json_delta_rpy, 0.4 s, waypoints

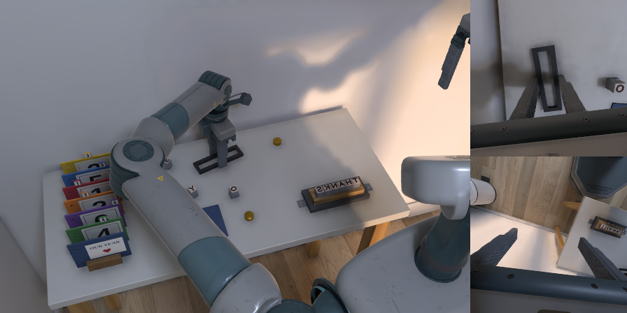R 441 -450 312, 0 0 -100, 0 100 0, 128. L 704 85 14, 0 0 -100, -100 -7 0, 41. Base. Camera -157 427 1083, 60 -27 -76, -43 -90 -1

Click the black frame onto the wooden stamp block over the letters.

{"right": {"position": {"x": -0.1, "y": 0.0, "z": 0.0}}, "left": {"position": {"x": -27.3, "y": -25.8, "z": 69.8}, "rotation": {"roll": 0.0, "pitch": 0.0, "yaw": -2.0}, "grip": 0.24}}
